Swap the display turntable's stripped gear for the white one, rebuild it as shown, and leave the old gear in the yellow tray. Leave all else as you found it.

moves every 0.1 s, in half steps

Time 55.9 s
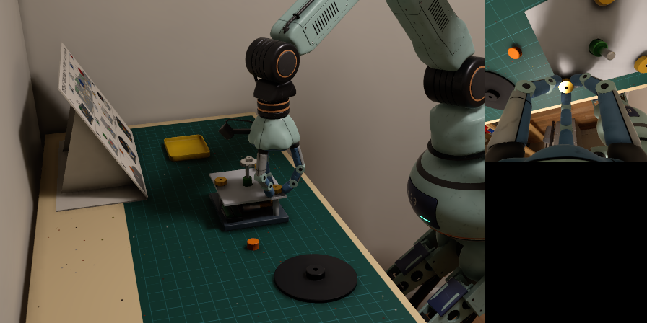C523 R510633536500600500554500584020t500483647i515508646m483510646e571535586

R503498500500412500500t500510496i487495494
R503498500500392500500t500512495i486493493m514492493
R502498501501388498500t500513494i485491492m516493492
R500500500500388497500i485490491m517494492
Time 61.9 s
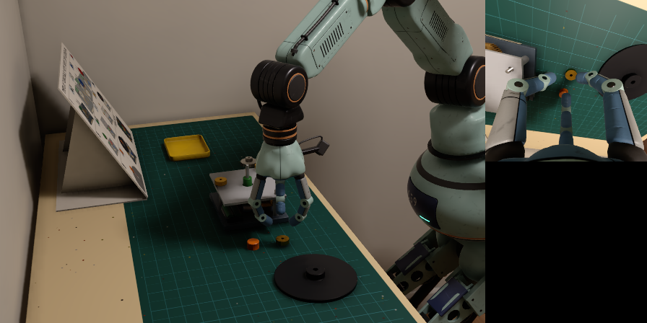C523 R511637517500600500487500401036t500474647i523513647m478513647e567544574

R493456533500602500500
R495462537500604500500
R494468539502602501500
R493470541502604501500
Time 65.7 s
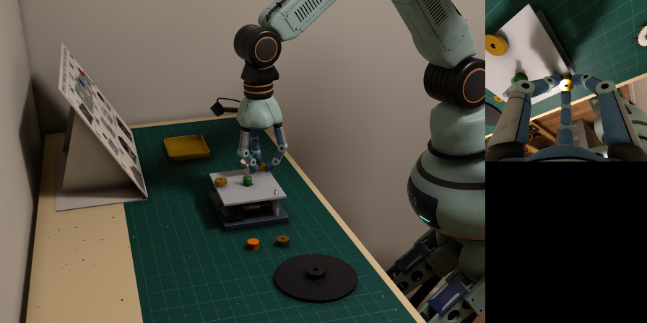C523 R503633565500600501572500570019t500483647i515509647m485509646e572530598

Rt500520490i476486484m521488486
hold
R502500501498498499500
R500500500498488499500
R500500500500476500500
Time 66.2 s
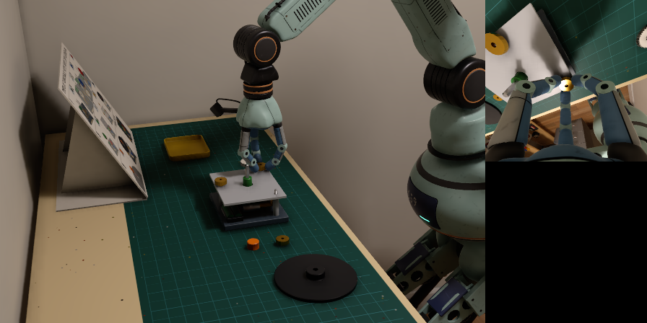C523 R503634565500600500569500572019t500483647i515510647m484507646e572530598

R500500500500466500500i477485485m522490487
R502498501500458500500t500521489i474483482m525489484
R500498500500450500500t500518491i478484485m523491487
R500500500500446500500
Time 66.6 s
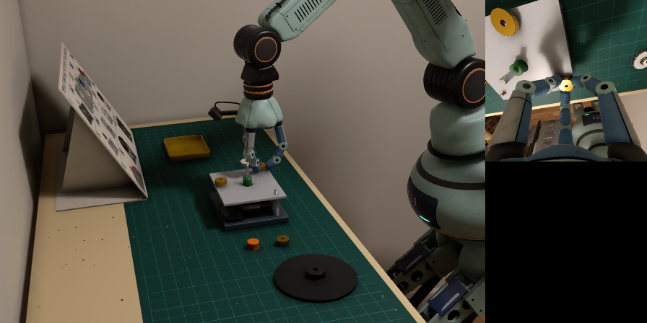C523 R503634565500600500543500590018t500484647i514510647m484507646e572530598

R500500500498446499500
R500500500498446499500i479483485
R500500500500446500500
R500498500500448500500
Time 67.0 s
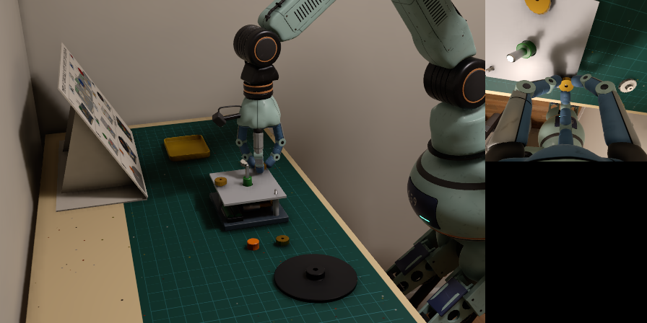C523 R503634565500600500503500600018t500483647i514510647m484508646e572530598

R500500500500468500500
R500500500
hold
hold
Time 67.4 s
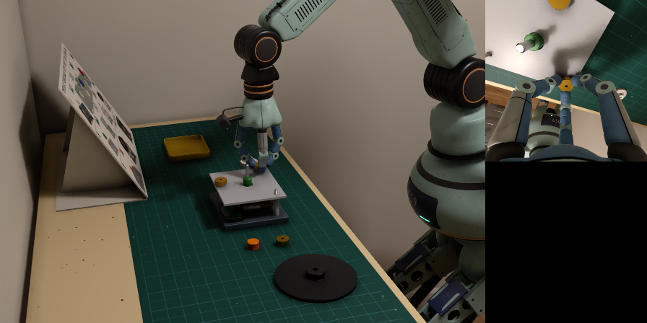C523 R503633565500600500489500599018t500483647i514510647m484508646e573530598

R500500500498452499500
R500500500498402499500
R500500500500384500500t500520490i478482484m525490485
R500500500500386500500t500522488i475481481m527489482
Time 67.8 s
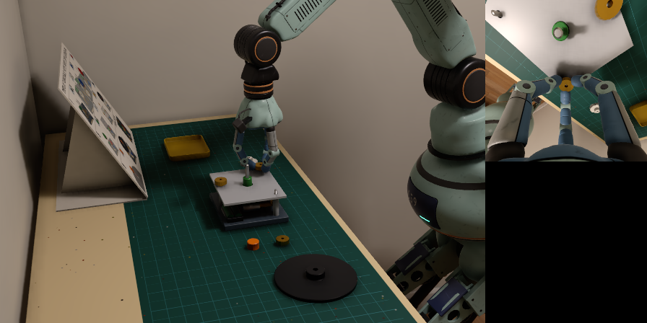C523 R503633565500600500437500577018t500483647i514509647m484508646e573529598

R500500500500384497500t500524486i472479478m530487479
R500498500500384497500t500525485i471479477m531486478
R500498500498384499500
R500500500500386500500
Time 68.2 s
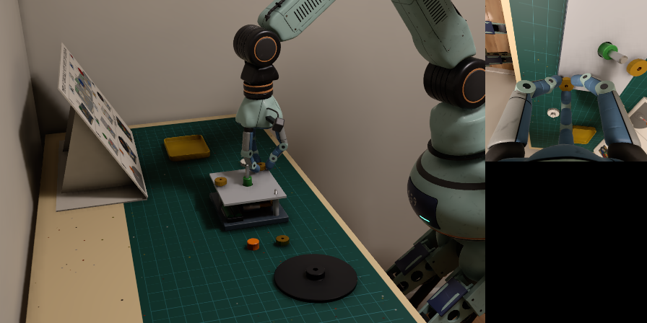C523 R504633566500600500400500501018t500484646i515509647m485509646e572530598

R498500499500386500500
R498498499498384499500
R498498499498382499500
R500500497500384500500
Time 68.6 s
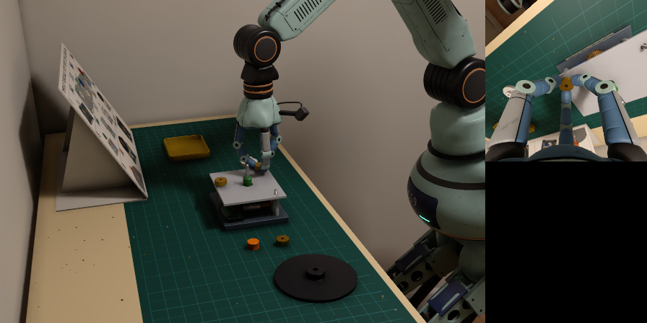C523 R503633566500600500436500423018t500484646i515508647m486509646e572530598

R501500498500386500500
R501498498498382499500
R501498498498386499500i470481477m529485479
R501500498500384500500
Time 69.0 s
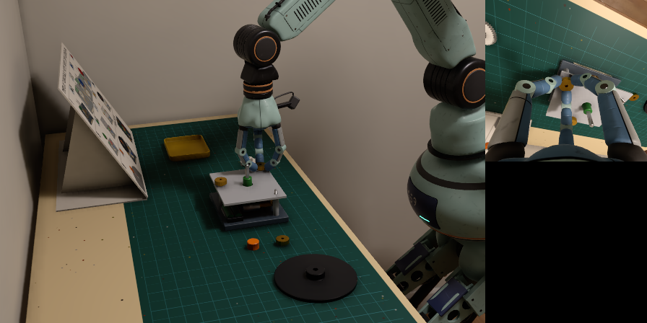C523 R503633566500600500516500401018t500484646i515508647m486509646e572529598

R501500498500384500500
R501498498498386499500
R501498498498384499500
R501500498500382500500t500519490i476485484m523488485
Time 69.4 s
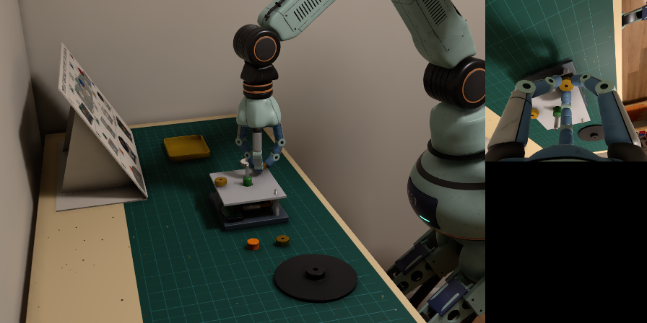C523 R503633566500600500586500449018t500484646i515509647m485509646e572530598

R501500498500382500500t500507497i491494496m508496496
R501498498500390500500t500499500i501500500m499500500
R500500500500434500500t500497500i503501500m498502500
R500500500500476500500t500496500i504502500m497503500
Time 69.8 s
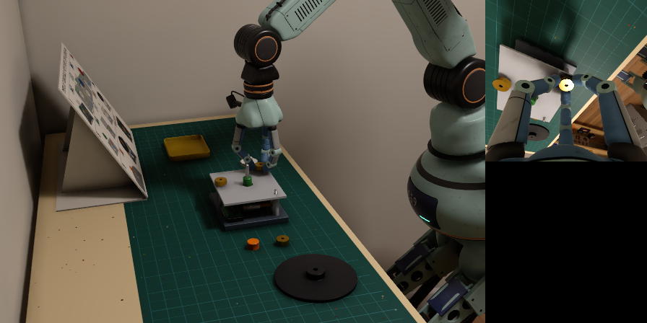C523 R503633565500600500598500519022t500481647i517510647m483509646e573529598

hold
Rt500497500i502501500
R500500500500508500500
R500500500500550500500m499500500
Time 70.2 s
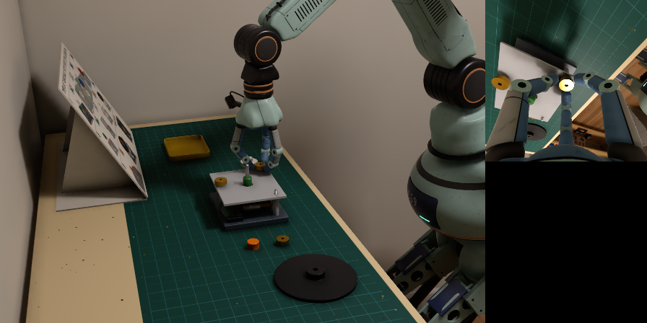C523 R503633565500600500598500519029t500477647i520512647m481511646e573529598

R500498500500594500500
R500498500500612500500
R500500500502616501500
R500500500502616501500
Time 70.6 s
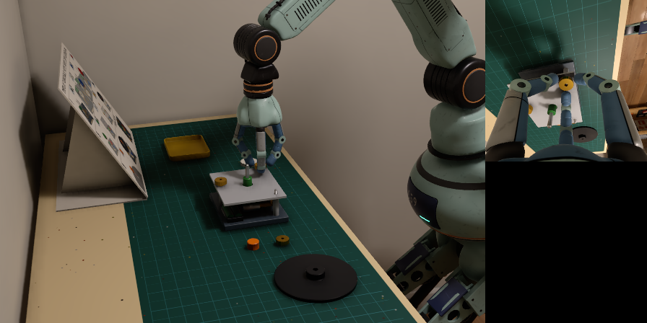C523 R503633565500600500588500453029t500477647i520512647m481511646e573529598

R500500500500616500500
R500500500500618500500
R500502500502616501500
R500500500502618501500
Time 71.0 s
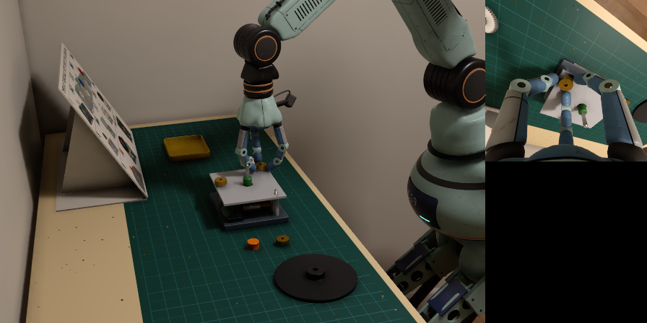C523 R503633565500600500508500400029t500477647i520512647m481511646e573529598

R500500500500618500500
R500500500500618500500
R500500500500616500500
R500500500502618501500
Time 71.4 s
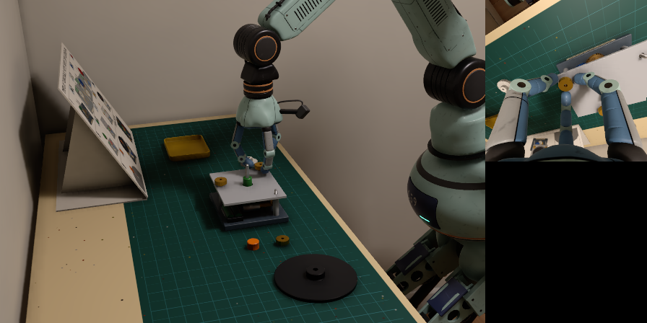C523 R503633565500600500428500431029t500477647i520512647m481511646e573529598

R500500500502618501500
R500500500500618500500
R500500500500618500500
R500500500502620501500
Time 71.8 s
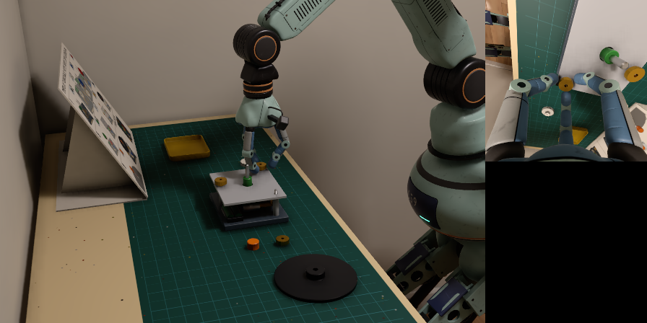C523 R503633565500600500401500512029t500477647i520512647m481511646e572530598

R500500500502620501500
R500500500502618501500
R500500500502618501500
R500500500500616503500
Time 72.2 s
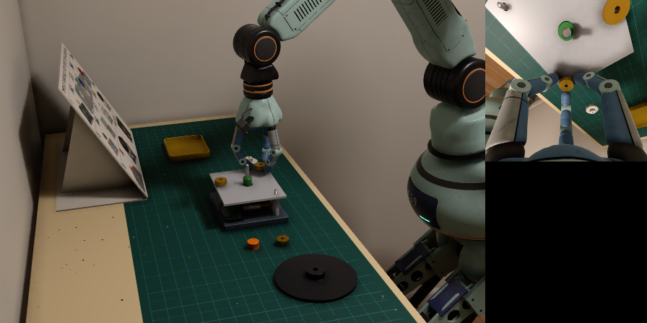C523 R503633565500600501447500585029t500477647i520512647m481511646e572530598

R500500500500620503500
R502500501500620500500
R500500500500620500500t500505500i495497500m503498501
R500502500502616501500
